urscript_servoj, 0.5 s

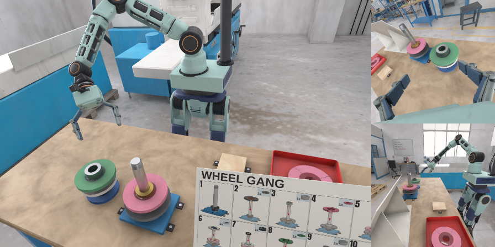R joints 77 53 44 101 31 42 72, 543 -196 175, 56 58 -59, 65 -75 -12, 138. Torso joints 440. Base. Camera 1015 385 662, -73 -34 -59, -36 93 -9
servoj([1.3406, 0.9250, 0.7608, 1.7573, 0.5413, 0.7392, 1.2537])
rq_move(0)
set_torso([0.440])
set_base([0.000, 0.000, 0.0000])

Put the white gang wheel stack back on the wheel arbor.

servoj([1.3330, 1.4509, 0.8521, 1.4433, 0.5794, 0.8267, 0.8924])
